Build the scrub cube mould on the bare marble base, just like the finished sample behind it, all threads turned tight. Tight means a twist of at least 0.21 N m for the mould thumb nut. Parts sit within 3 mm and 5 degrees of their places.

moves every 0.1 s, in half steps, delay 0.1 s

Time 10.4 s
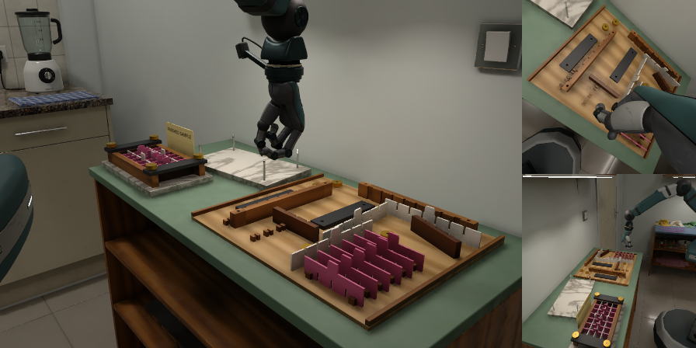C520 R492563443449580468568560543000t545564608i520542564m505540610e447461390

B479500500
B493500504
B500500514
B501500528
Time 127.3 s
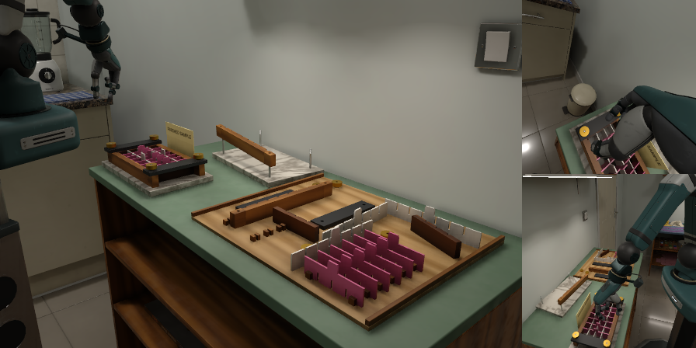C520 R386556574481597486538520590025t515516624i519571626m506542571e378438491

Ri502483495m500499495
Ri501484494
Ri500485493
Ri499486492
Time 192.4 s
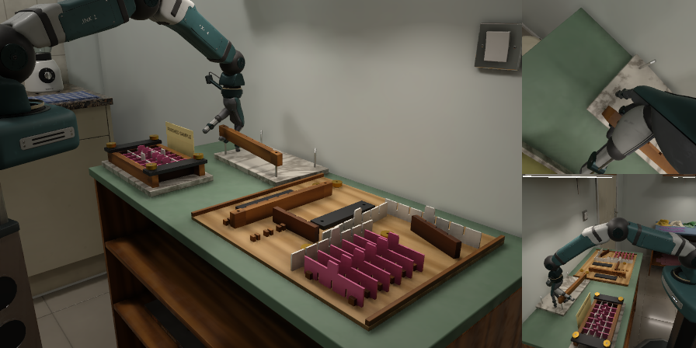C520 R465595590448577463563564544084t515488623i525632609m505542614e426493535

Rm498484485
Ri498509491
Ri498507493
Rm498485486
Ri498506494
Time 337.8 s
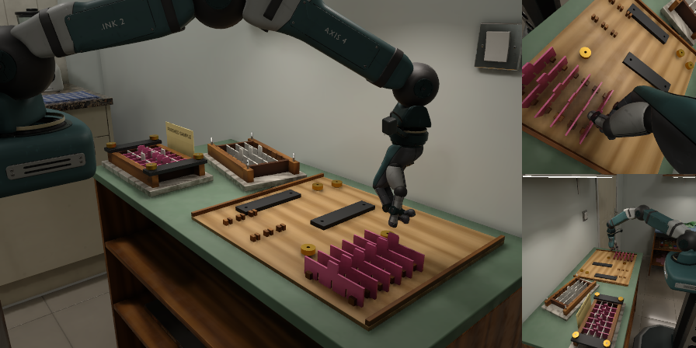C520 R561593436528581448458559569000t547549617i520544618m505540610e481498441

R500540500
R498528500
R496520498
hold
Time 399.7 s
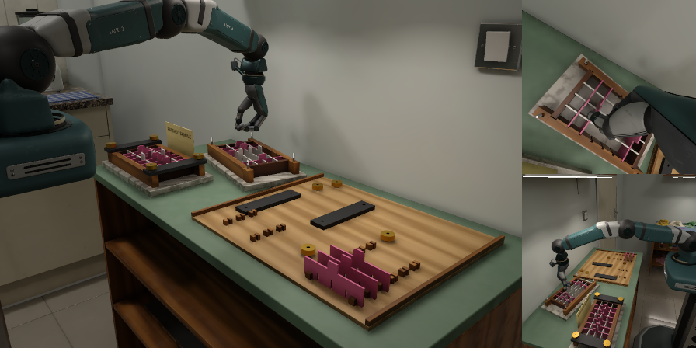C520 R482583577441577475573563525000t547549617i520543618m505540610e445503507

R517500457502486500500
R528498430504478500500
R534498408504470500500
R541500390504464498500
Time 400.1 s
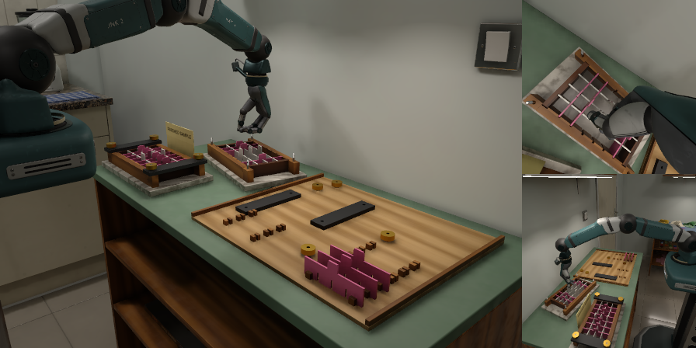C520 R486583566445578470570563535000t547549617i520543618m505540610e448491500

R545500383504462498500
R546498379504460498500
R546500379502460498500
R545500381502460498500
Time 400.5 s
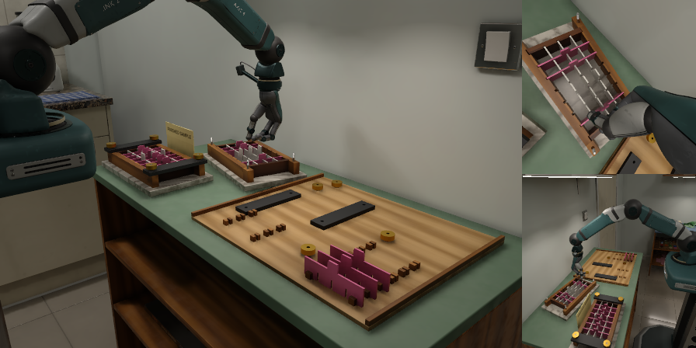C520 R496583541456580459558560555000t547549617i520543618m505540610e452478488

R545500381502460496500
R543498380502460496500
R544498378500460496500
R543500380500460496500
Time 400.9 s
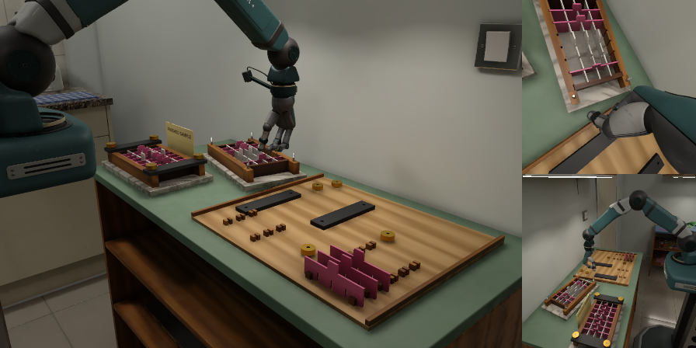C520 R506583516471581449542558570000t547549617i520543618m505540610e455470476

R544502378500462496500
R544500378498462496500
R544500378498460496500
R546500379498460496500
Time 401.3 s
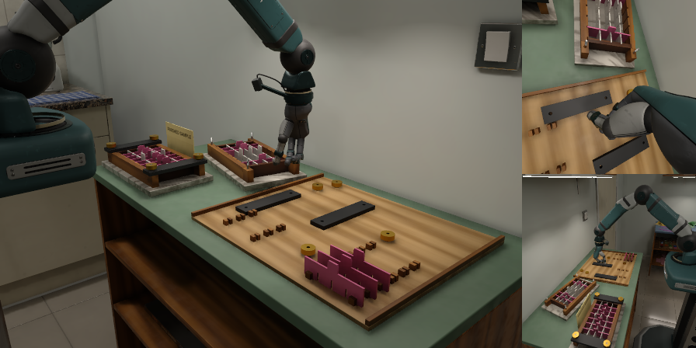C520 R515583490489582444523557579000t547549617i520543618m505540610e458466465

R546500377498460494500
R544500376496460494500
R544500376496460494500
R544500376494460496500
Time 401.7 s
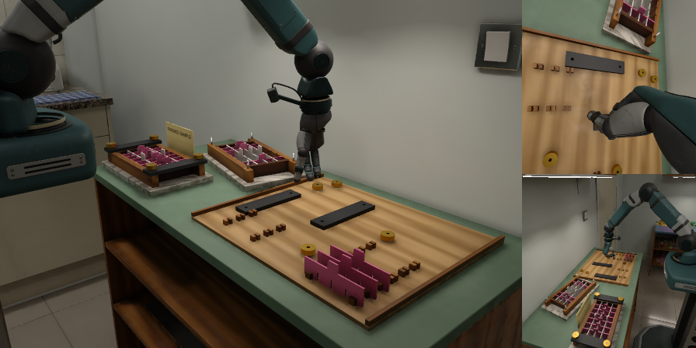C520 R525584464509581442502558581000t547549617i520543618m505540610e461465453

R546500377494460496500
R544502374494462496500
R544502376492462496500
R541504384492464496500
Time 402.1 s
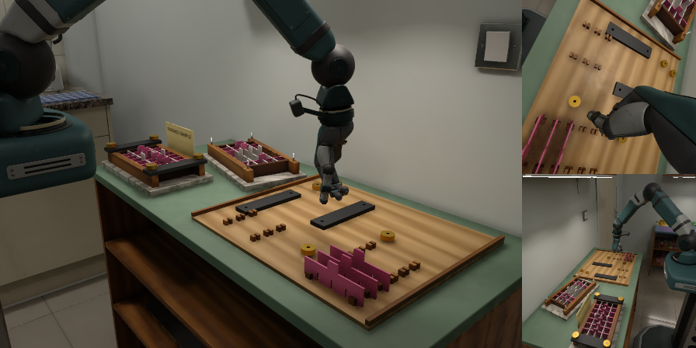C520 R535584439528578444482562576000t547549617i520543618m505540610e464466441

R536510398494468496500
R524522431496478496500
R512530467498490498500
R505522490
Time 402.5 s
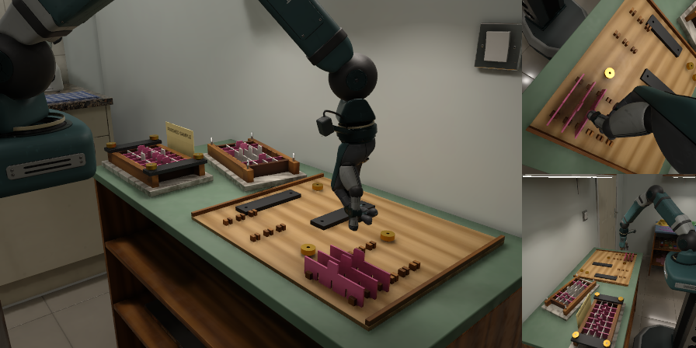C520 R542587421541575447469565569000t547549617i520543618m505540610e467470434

R502508496
hold
hold
R500520500
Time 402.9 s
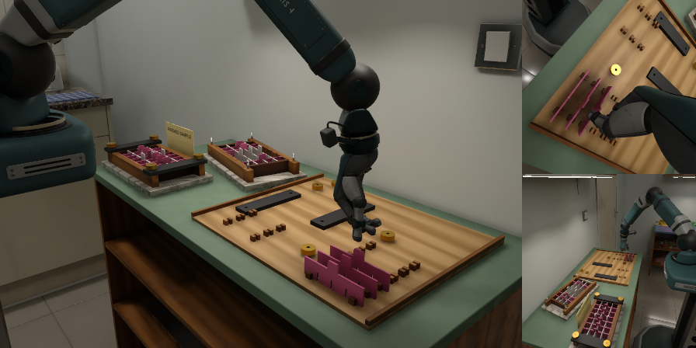C520 R542589421541575447469566569000t547549617i520543618m505540610e468471434

R498538500
R498544500
R500538500
R498528498500498498500
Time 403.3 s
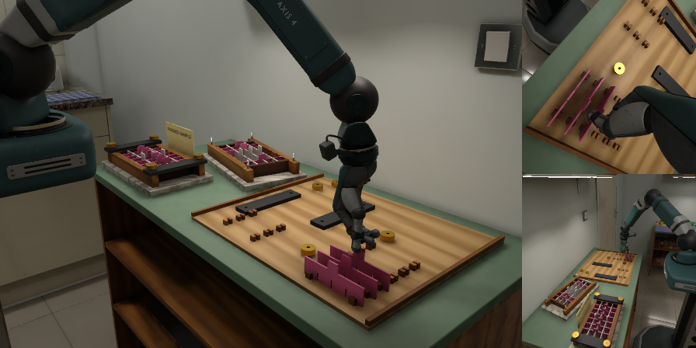C520 R542596421541575447469565569000t547549617i520543618m505540610e471475433

R496520498
R496510500500500500500
hold
hold
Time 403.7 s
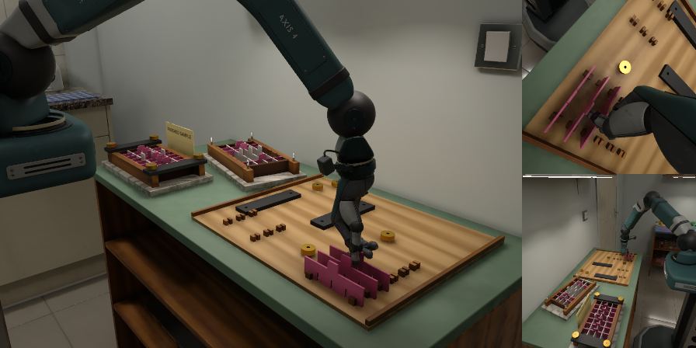C520 R542599420541574447469566569000t547549617i520543618m505540610e472477433

hold
Rt491510497
hold
Rt492508498
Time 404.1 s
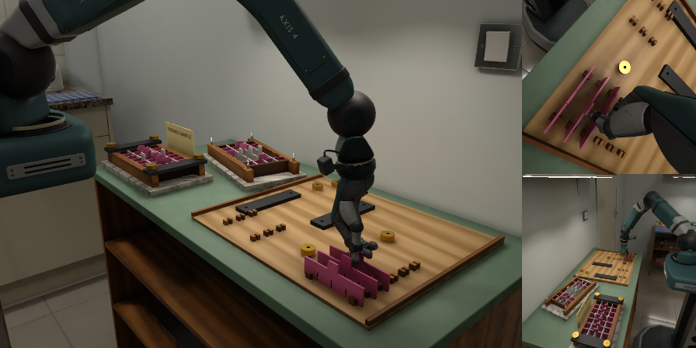C520 R542599420541574447469566569000t541555615i520543618m505540610e472477433

Rt492504499
Rt493503500i501501500
Rt493503500i501502500
Rt493503500
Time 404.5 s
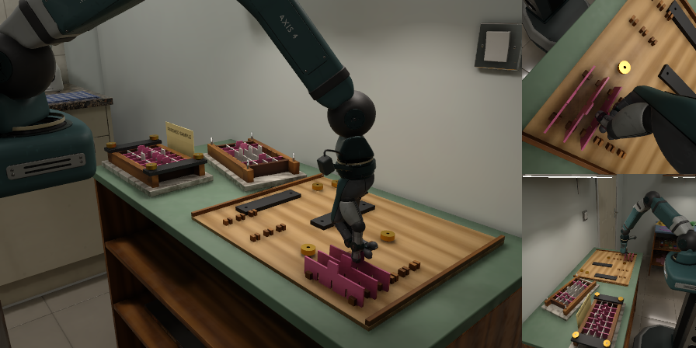C520 R542599420541574447469566569000t537558615i520544618m505540610e472477433

Rt493502500
Rt495501500
hold
hold
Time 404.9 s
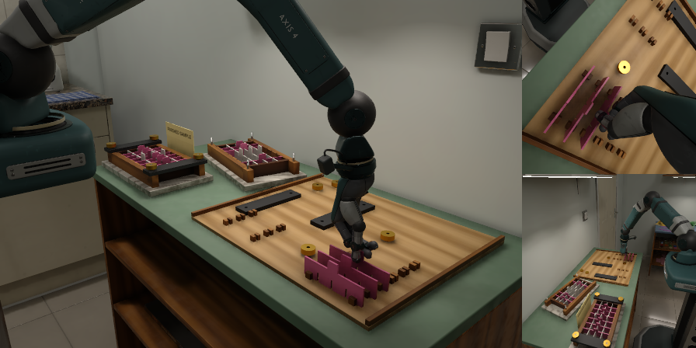C520 R542599420541574447469566569000t537558615i520545618m505540610e472477433

R500488498
R500476498
R500464498
R498460498
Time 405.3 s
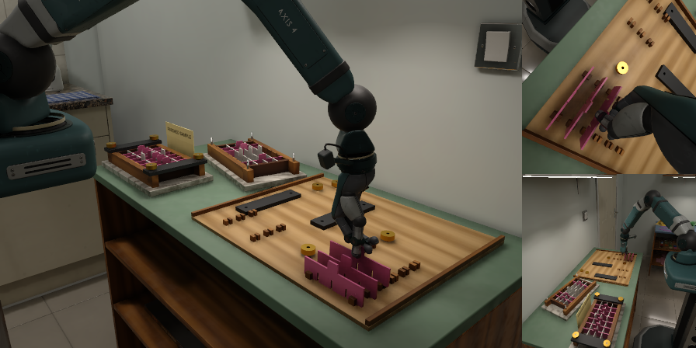C520 R542596420541574447469566569000t537558615i520545618m505540610e471475433

R500458500
R500464500
R500478500
hold
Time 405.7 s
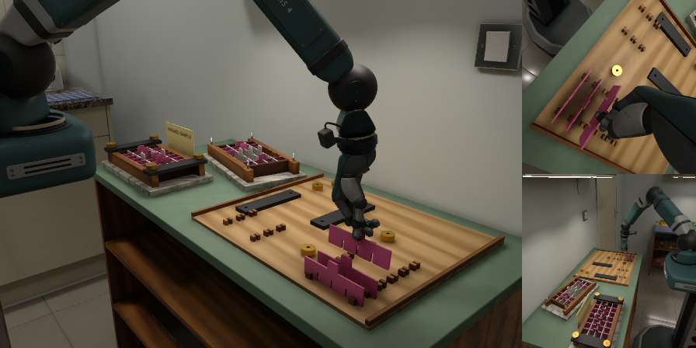C520 R542588420541574447469566568000t537558615i521545618m505540610e467470433

hold
hold
R500480502
R497460510500496500500
R488446537500490500500
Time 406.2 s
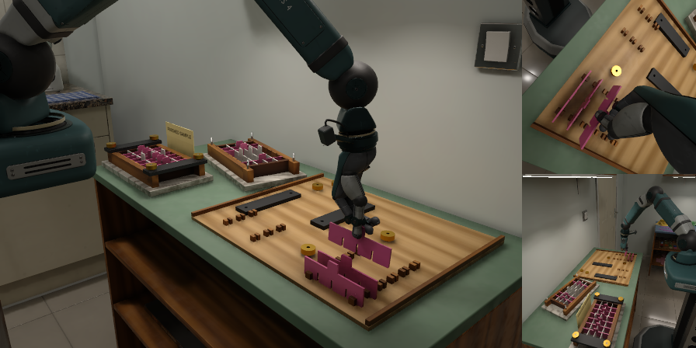C520 R542585420541574448469566568000t537558615i521545618m505540610e465468434

R476446567500482500500
R468466594500476500500
R461486612500470502500
R461498620500468502500
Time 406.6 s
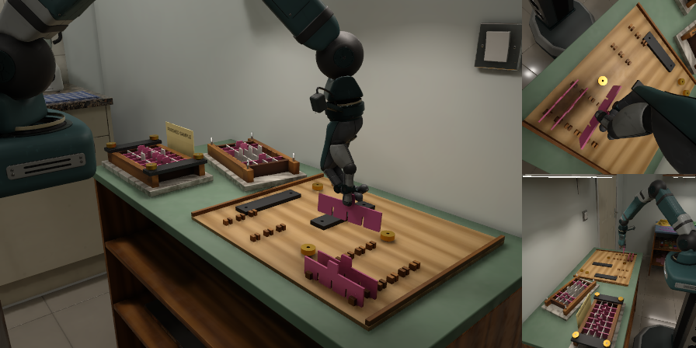C520 R537577436549574454459566563000t537558615i521545618m505540610e458460442

R458500622500468500500
R458502622500468500500
R458502622500468500500
R460500622500468502500
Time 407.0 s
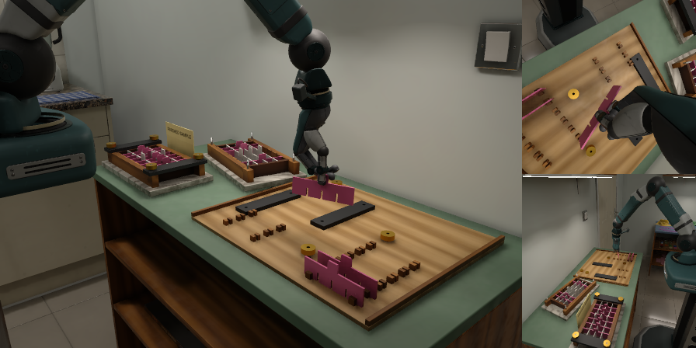C520 R529577461558574466446566551000t537558615i521545618m505540610e454457453

R458500622498466502500
R458500624500466500500
R458500622500468500500
R458500622500468500500
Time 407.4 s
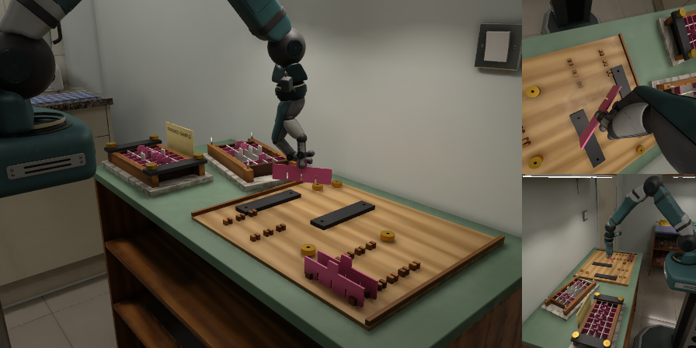C520 R520577487564574480435567537000t537558615i521545618m505540610e449457463

R458502624498468500500
R460500624500468500500
R460500622500466500500
R458500622498466500500
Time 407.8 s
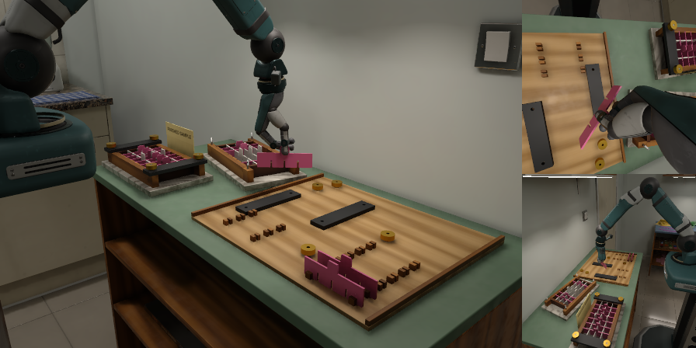C520 R512577513567574494428566520000t537558615i521545618m505540610e446460474

R460500622500468500500
R461500620500468498500
R461500620500466498500
R460500622500466498500
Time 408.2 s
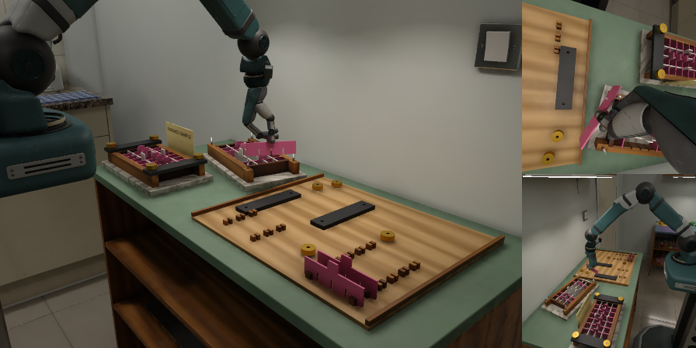C520 R504577538567574510426567502000t537558615i521545618m505540610e442466486

R461504618498468500500
R463516606498472500500
R471530586500476498500
R483538553502486498500
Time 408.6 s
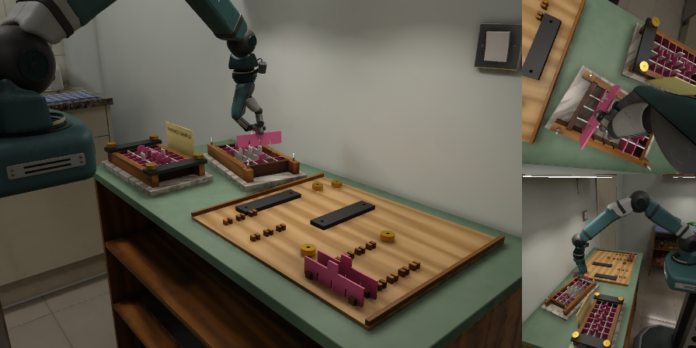C520 R496579562563574523427567485000t537558615i521545618m505540610e440476497

R493538522
R500524504
R500508500500498500500
hold
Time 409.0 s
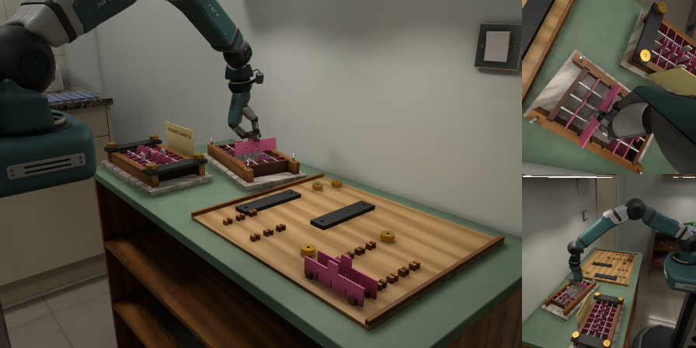C520 R495585567563574526428567483000t537558615i521545618m505540610e440480499

hold
hold
R502506498
R502510498
R502512498
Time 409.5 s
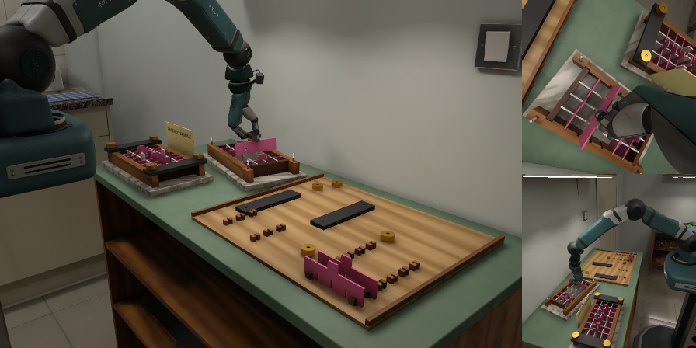C520 R495586567562574526428567482000t537558615i521545618m505540610e440481500

R502510498
R502510498
R502512500
R500512500
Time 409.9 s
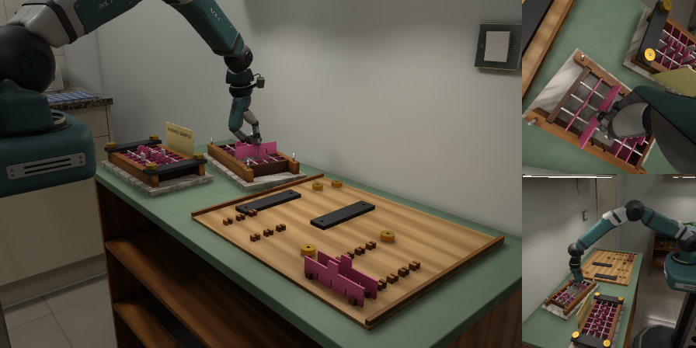C520 R495588567562574526428567482000t537558615i521545618m505540610e441482500

R500512498
R500510496
R502510496
R502510498
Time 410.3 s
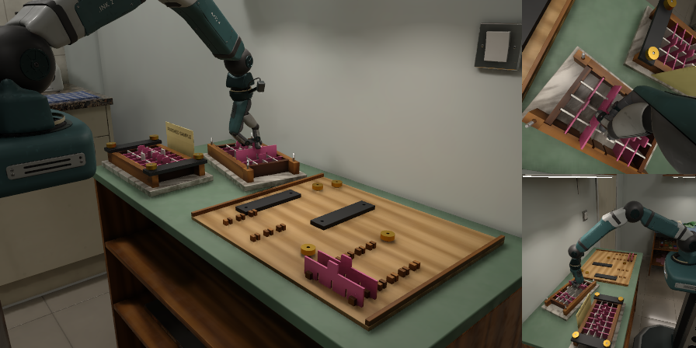C520 R495591566562574526428567482000t537558615i521545618m505540610e441483500

R502510498
R502510498
R502512498
hold
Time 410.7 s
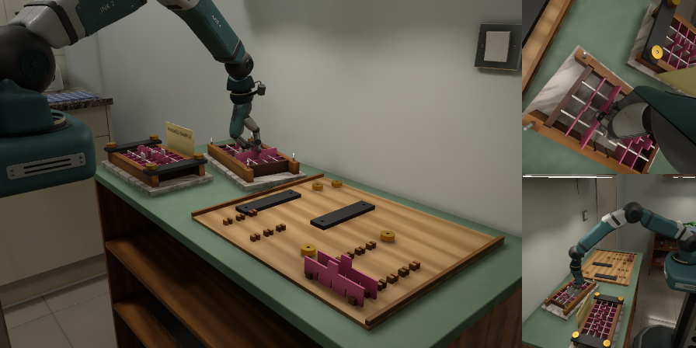C520 R496593566562574526428567482000t537558615i520545618m505540610e442484501

R500504500
hold
hold
Rt503491504
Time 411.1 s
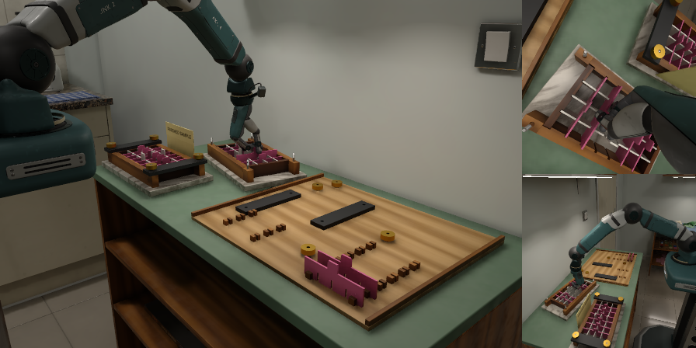C520 R496593566562574526428567482000t537558615i520545618m505540610e442484501

Rt507482506
Rt507479507
Rt507478505
Rt507499499m500501501
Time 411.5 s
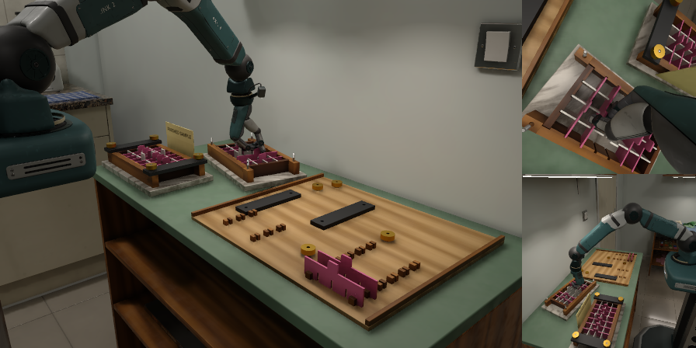C520 R496594566562574526428567482000t544540621i521545618m505540609e442485501

Rt507509495
Rt507514494
Rt505509495
hold
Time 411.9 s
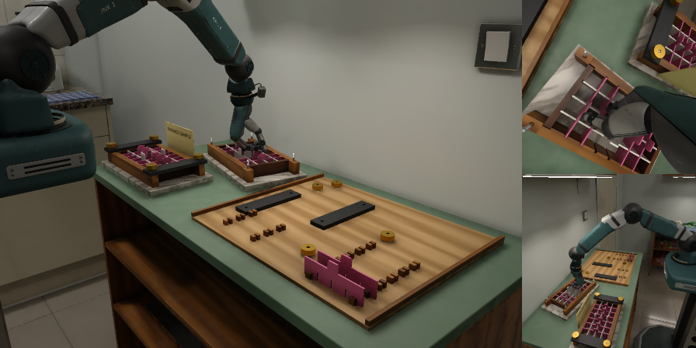C520 R496594566562574526428567482000t553546617i521545618m505540610e442485501

Rt501503498
Rt501504498
Rt501505497m500500499
Rt500506497
Rt499506497
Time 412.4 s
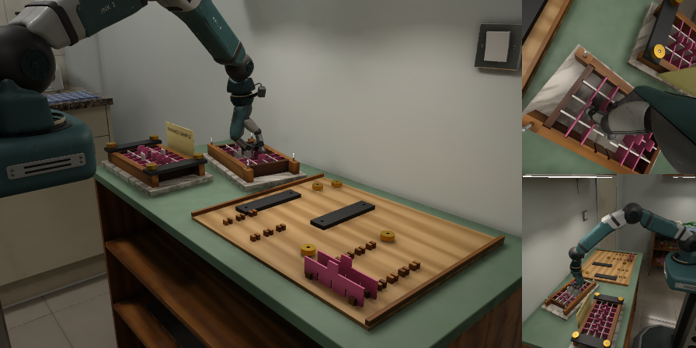C520 R496593566562574526428567482000t555550614i521545618m505540609e442485501

hold
hold
Rt500504498m500500501
Rt499497502
Rt500493503
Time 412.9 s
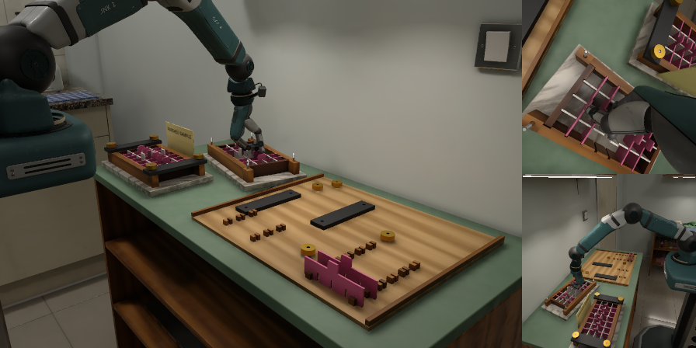C520 R496593566562574526428567482000t555551614i521545618m505540610e442485501

Rt500489504
Rt501487504
Rt502493502
Rt501502499m500500499
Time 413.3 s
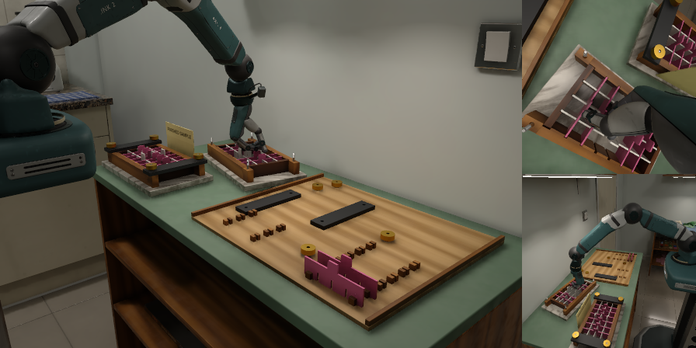C520 R496594566562574526428567482000t555539618i521545618m505540610e442485501

Rt500506498
hold
Rt500503499m500500501
hold
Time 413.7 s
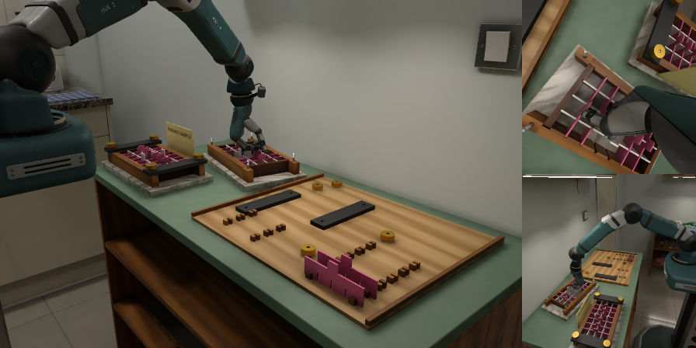C520 R496594566562574526428567482000t556544617i521545618m505540610e442485501

hold
R500488502t500501500
R500476504
R498460502t498501501
R500450500t496500501
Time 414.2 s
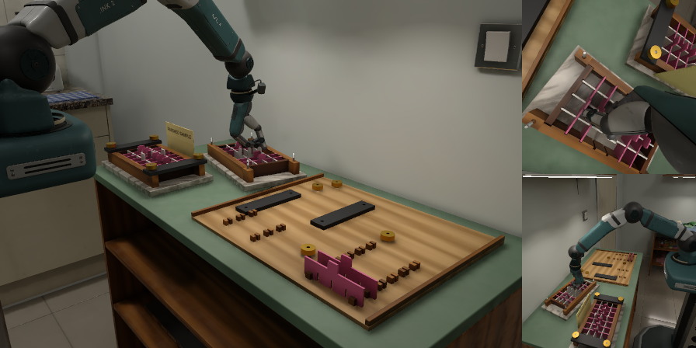C520 R496589566562574526428567482000t555545617i521545618m505540610e441482500

R500454500t496500501
R500466500t497500501
R500484500500500500500t498500501
Rt498500500
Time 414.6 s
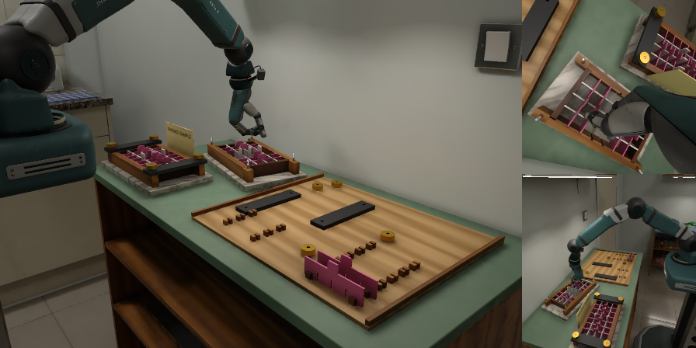C520 R495582566562574526428567482000t551545618i521545618m505540610e440478498

hold
hold
Rt497504499i500498499
hold
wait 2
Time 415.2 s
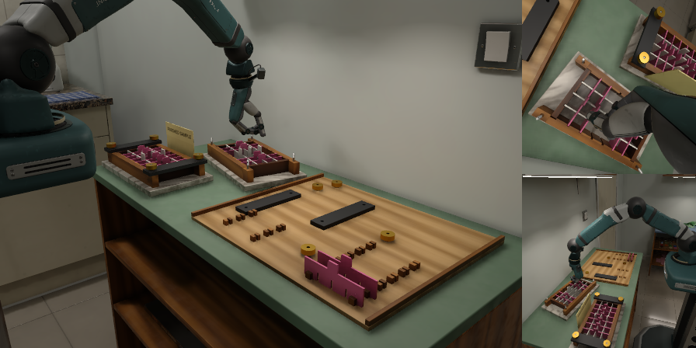C520 R496582566563573526428567482000t547548617i521544618m505540610e440478498

hold
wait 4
R505500480500504500500
R511500455500512500500
R521500425502520500500
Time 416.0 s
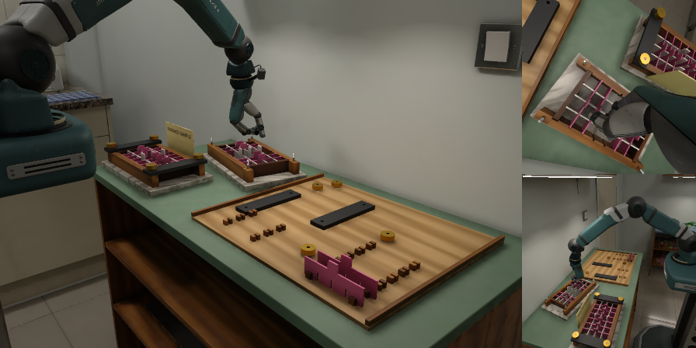C520 R497582562563574524428567485000t547549617i521543618m505540610e441476496

R526498401502526500500
R531500384500530502500
R534500378500532502500
R536502376500534502500
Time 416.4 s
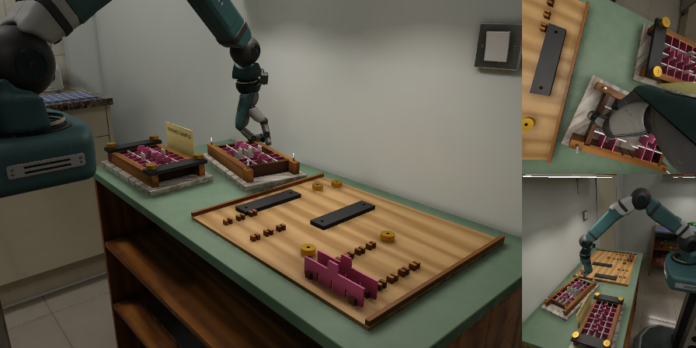C520 R503582539567574512426567500000t547549617i521543618m505540610e443467486

R534502374502534500500
R534502374502534500500
R536500372500534502500
R538500372500534502500
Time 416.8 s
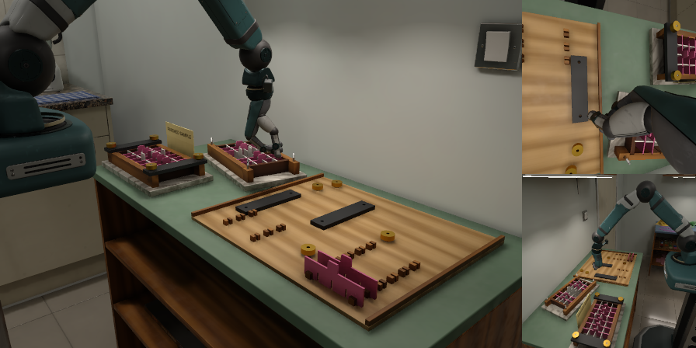C520 R510582512567574496428567519000t547549617i521543618m505540610e447461475

R538500372500534500500
R536502374500532500500
R536502372500532500500
R536502372500534500500
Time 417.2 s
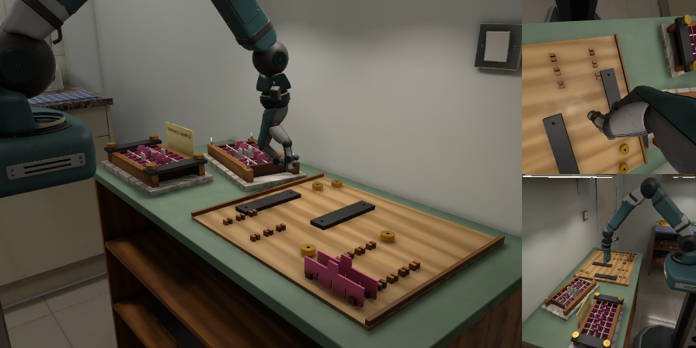C520 R517583486565574481434567536000t547549617i521543618m505540610e451459463

R538500372500534500500
R538500370500534500500
R538500370500534500500
R538502370500534500500
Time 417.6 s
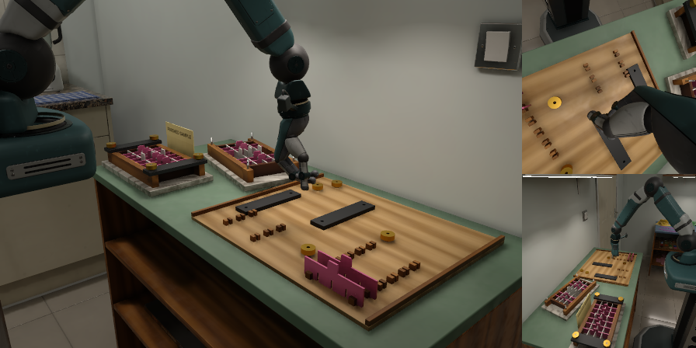C520 R524583459558574466445566551000t547549617i521543618m505540610e455458451

R538502370500534500500
R538502370500534500500
R538502372500534498500
R535504380500530498500
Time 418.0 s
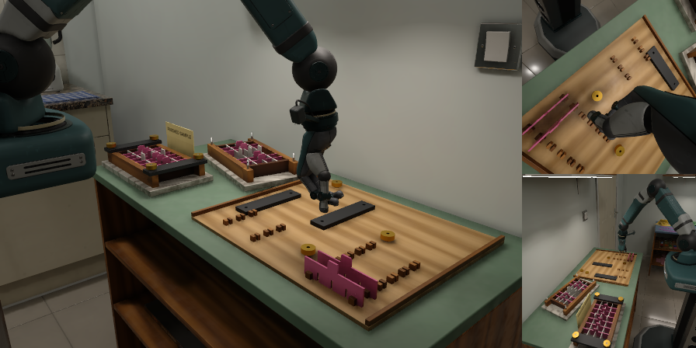C520 R532583432548574453459566563000t547549617i521543618m505540610e460461439

R531508394500526500500
R520520429500518500500
R510530465500510498500
R503524488
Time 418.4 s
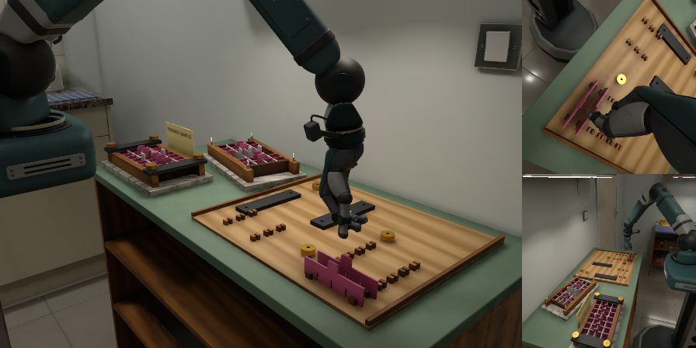C520 R536587416541574447468566568000t547549617i521543618m505540610e464467431

hold
hold
hold
R500518502
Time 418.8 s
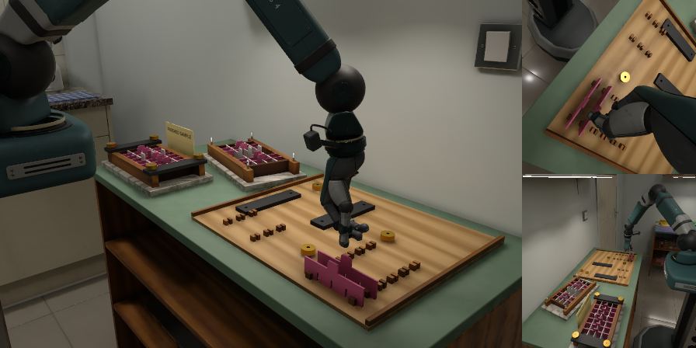C520 R536589416541574447469566568000t547549617i521543618m505540610e465467431

R500536502
R500544500
R498540500
R498530498500500500500
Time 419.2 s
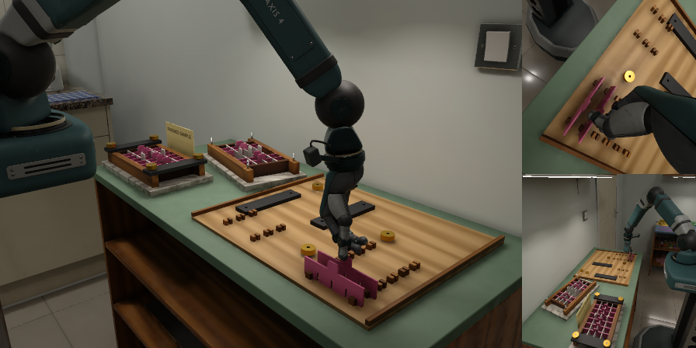C520 R536596416541574447469566568000t547549617i521543617m505540610e468472431

R496520498
hold
hold
R500500502
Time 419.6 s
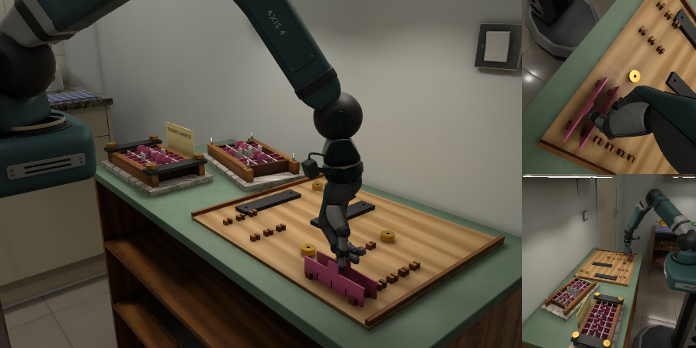C520 R535599416541574447469566568000t547549617i521543617m505540610e469473431

hold
Rt492508498
Rt492510497
Rt492508497
Rt493505498
